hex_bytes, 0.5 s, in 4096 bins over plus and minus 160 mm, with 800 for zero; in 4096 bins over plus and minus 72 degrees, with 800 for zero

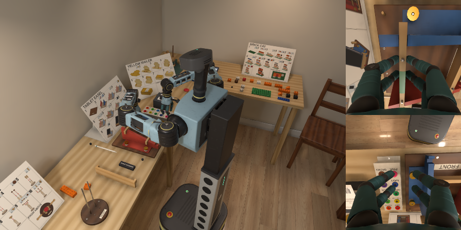R -25 1088 1364, 0 100 1, -37 1 -93, 36, tips 18 -26 131, 19 26 131, -19 26 131, -19 -26 131. L -246 1113 1296, -2 100 4, 94 3 -35, 10, tips 19 12 130, 19 -14 131, -19 -15 130, -19 12 130. Base. Camera 1212, 1 64 77, 100 -1 0

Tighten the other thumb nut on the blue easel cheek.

8048037FE800800800ACB8008008008008008008008008008008008008097FE807800800800C647FE8658118007BC8008007BC81080086B810800800800
